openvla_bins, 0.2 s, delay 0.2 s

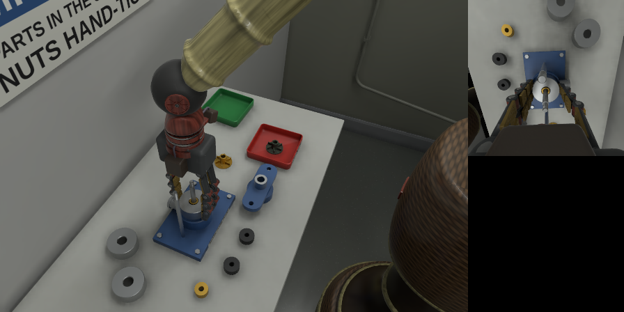R -83 90 736, -1 68 73, -91 -31 28, 58. Camera 670, 0 -68 -73

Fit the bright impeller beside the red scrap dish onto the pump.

128 128 128 128 128 128 142
